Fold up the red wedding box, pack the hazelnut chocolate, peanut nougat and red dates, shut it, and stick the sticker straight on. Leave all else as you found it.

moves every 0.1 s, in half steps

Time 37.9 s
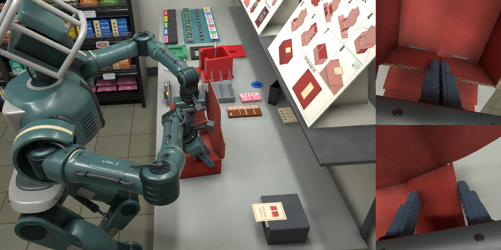C539 R512709461552585508515500401050e480649383 L495709506501600499401501486002e452651568

R503524498500500493491
R502522496502500492500
R501524497502500492491
R502522496500500493500e500506500
R501520497501500494490
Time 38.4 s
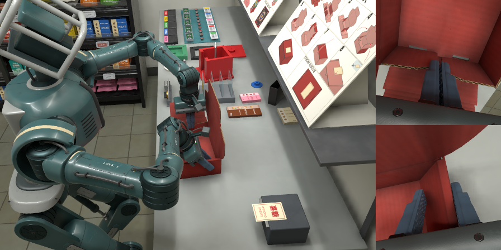C539 R513713460559580509515500401032e479652382 L495709505501600500401501486002e452651568

R502518496501500494493
R502518499501498497490
R504512495500500500490
R504504492500500500472
R505500489
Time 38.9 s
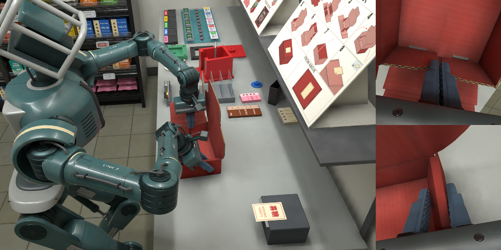C539 R513715458561578511515502401021e479654380 L495709506501600500401501486002e452651568

R505498489
R504498492
R504500495
hold
hold
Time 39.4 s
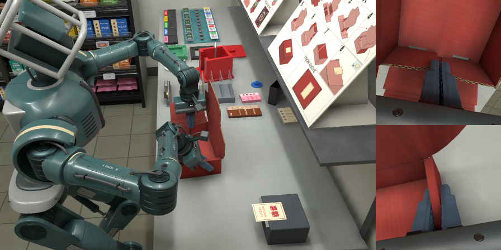C539 R513714457561578509515500401009e478653379 L495709506501600499401500486002e452651568

R503512501498500501497
R503524501
R503536501
R502546499501498502505
R502550499
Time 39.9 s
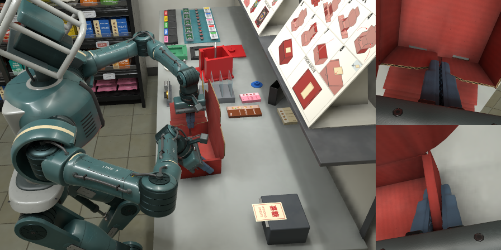C539 R513717457562578509515500401010e478655379 L495709506501600500401501486002e453651568

R502544499
R504542499499500503500
R504544499e502514506
R504542499
hold
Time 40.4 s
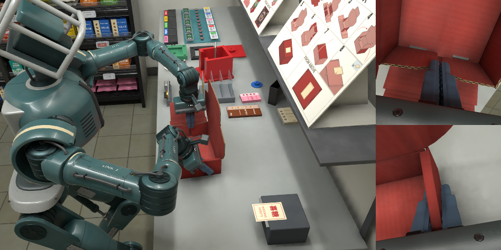C539 R513718457560579508515500401009e478655380 L495709506501600500401501486002e453651568

hold
hold
R508526502502498499490 L502522503499500503510
R514514503 L502510503501498502500
R514512503 L501480504501492502500e498480501
R511512502501500497500 L498446504500484500522e495462503
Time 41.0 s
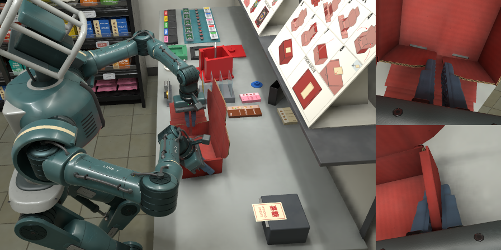C539 R514718457560580510516500401009e478655380 L495707506501600500401501483012e452649569

L495418511499458491500
L495418525500432486500
L494444552498422482500
L495472575495420482500
L495490587491420482500
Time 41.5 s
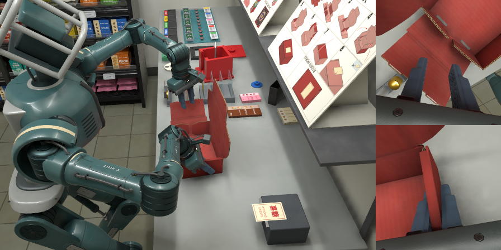C539 R514718457560580509516500401009e478655380 L494690517514599502429511431031e443641578

L495496590490420481500e429500556
L495500590487422480500
L495502587484424479500
L509520575482424481500
L526538557483432482500
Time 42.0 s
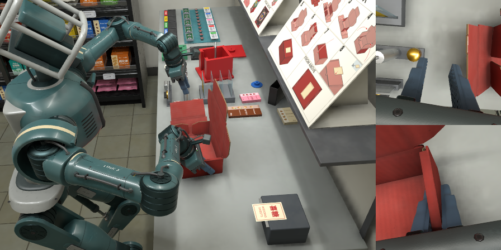C539 R514718457560580509516500401009e478655380 L494690540530595504497505400031e424644592

L541556526489458488500
L544558495497486495510
L534520468
L520478453500502500518e539480476
L510462450e535476477
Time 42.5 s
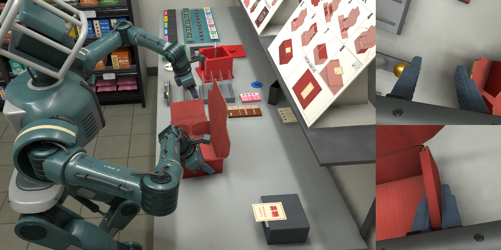C539 R514718457560580509516500401009e478655380 L502698539534594505516500401045e430646589

L508468451500500500509e533484478
L510476450e536486474
L512482446501500502504
L513488441
L513494441
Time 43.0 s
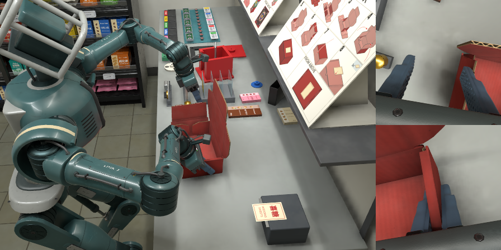C539 R514718457560580509516500401009e478655380 L504690525534594506516500401062e441642581

L511504447
L511512455
L508518458499500498500
L508522461499500496500
L507526464500502493500e519504478
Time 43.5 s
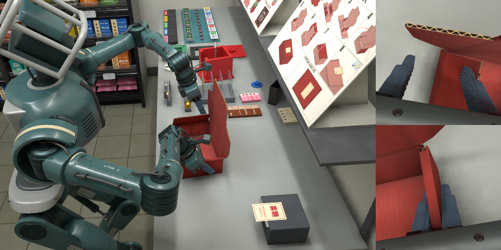C539 R514718457560580509516500401009e478655380 L507693511535593506516500401062e449643573

L508530466502502492500
L506532470502500492500
L505536475502500492500
L503538483502502492500
L502538492502500492503
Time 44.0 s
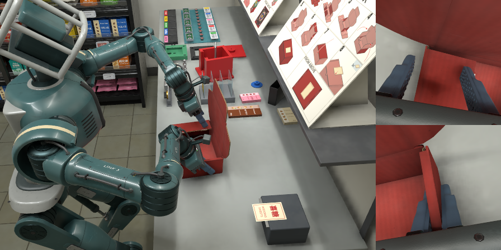C539 R514718457560580509516500401009e478655380 L508702503543590507516500401062e452647568

L500536500500500493500
L501532504500502493494
L502530506502500492500
L501526502503500491486
L501524502502500492500
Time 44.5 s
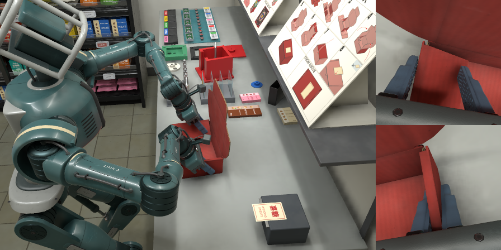C539 R514718457560580509516500401009e478655380 L508709504551586508515500401052e452651569

L501524502502500492491
L501524504502500492500e501506497
L499522503502500492491
L501522504503500493500
L498522501501500494490
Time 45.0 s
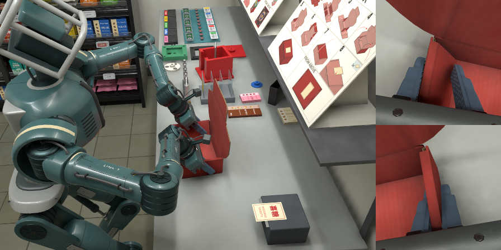C539 R514718457560580509516500401009e478655380 L507714505558581509515500401036e451653570

L499520503501500494500
L498516501501500494490
L499510506501498497487
L499506506501498502490
L498504508504498502490
